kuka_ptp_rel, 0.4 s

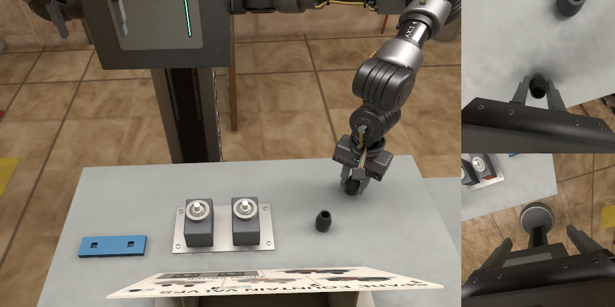R joints 154 18 -98 126 -56 55 -149, 300 -89 1219, 0 0 -100, 0 -100 0, 110. L joints 114 62 -129 110 -69 4 99, 440 461 887, 0 0 -100, -58 -81 0, 33. Torso joints 707. Base. Camera 977 211 1581, -68 -4 -73, -2 100 -4

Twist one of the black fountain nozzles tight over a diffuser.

R: PTP_REL {A1 -0.02, A2 -0.06, A3 -0.05, A4 -0.09, A5 -0.03, A6 0.00, A7 -0.08}
L: PTP_REL {A1 1.60, A2 -7.29, A3 4.82, A4 2.10, A5 -2.85, A6 4.25, A7 9.33}
L: GRIP(0.2)
